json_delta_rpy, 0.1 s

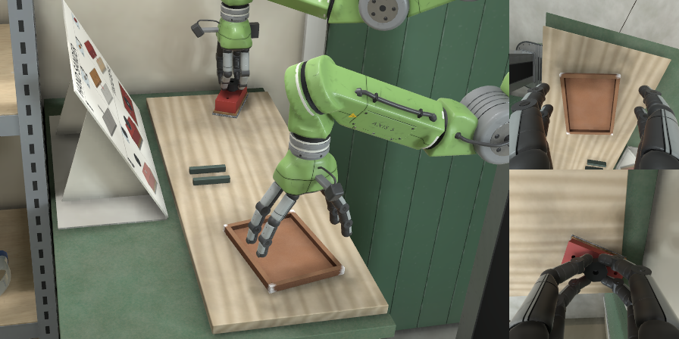R 453 -411 75, 0 0 -100, -2 -100 0, 7, tips 19 -9 146, 18 14 146, -18 17 146, -18 -12 146. L 478 196 104, 0 0 -100, 98 20 0, 126, tips 18 74 147, 18 -74 147, -18 -74 147, -18 74 147. Base. Camera 849 1221 870, -23 -82 -52, -97 24 6

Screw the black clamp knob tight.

{"right": {"rotation": {"roll": 0.0, "pitch": 0.1, "yaw": -3.0}, "grip": 0.00, "thumb": {"thumb_x": 0.3, "thumb_y": 1.2, "thumb_z": -0.2}, "index": {"index_x": 0.0, "index_y": -1.5, "index_z": -0.7}, "ring": {"ring_x": 0.0, "ring_y": 1.0, "ring_z": -0.5}}}
